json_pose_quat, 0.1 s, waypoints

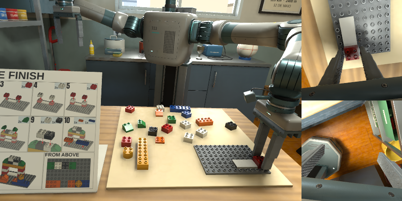R 483 -359 271, 0 0 -100, 0 -100 0, 128. L 644 555 36, 0 0 -100, -87 -50 0, 39. Base. Camera 1198 438 399, -83 -39 -39, -44 90 5
{"right": {"position": [0.483, -0.359, 0.271], "rotation": [0.000, -1.000, 0.000, 0.001], "gripper": 0.128}, "left": {"position": [0.644, 0.555, 0.036], "rotation": [0.000, -0.865, 0.501, 0.001], "gripper": 0.039}, "base": [0.000, 0.000, 0.000]}

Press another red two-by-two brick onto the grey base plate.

{"right": {"position": [0.484, -0.358, 0.271]}, "left": {"position": [0.643, 0.547, 0.058], "rotation": [0.000, -0.865, 0.501, 0.004], "gripper": 0.047}}
